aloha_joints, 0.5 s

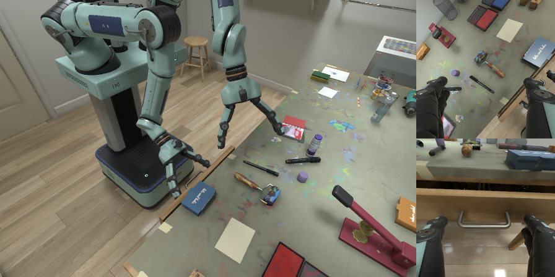R joints -14 81 -24 121 163 87 -107, 619 -202 677, 83 -4 -56, -5 -100 0, 152, tips 0 -92 177, 15 91 178, -15 90 178. L joints -22 61 10 74 135 -43 -63, 764 -105 924, 46 -12 -88, -68 -69 -26, 152, tips 0 92 177, 15 -91 178, -15 -91 178. Torso joints 520. Camera 956 -590 1371, -43 60 -68, 79 61 4
[-0.375, 1.072, 0.168, 1.295, 2.355, -0.747, -1.100, 1.00, 0.000, 0.092, 0.177, 0.015, -0.091, 0.178, -0.015, -0.091, 0.178, -0.251, 1.421, -0.425, 2.110, 2.841, 1.514, -1.870, 1.00, 0.000, -0.092, 0.177, 0.015, 0.091, 0.178, -0.015, 0.090, 0.178, 0.520]

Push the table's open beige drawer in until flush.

[-0.375, 1.072, 0.169, 1.294, 2.356, -0.748, -1.100, 1.00, 0.000, 0.092, 0.177, 0.015, -0.091, 0.178, -0.015, -0.091, 0.178, -0.244, 1.410, -0.420, 2.080, 2.853, 1.468, -1.866, 1.00, 0.000, -0.092, 0.177, 0.015, 0.091, 0.178, -0.015, 0.090, 0.178, 0.520]
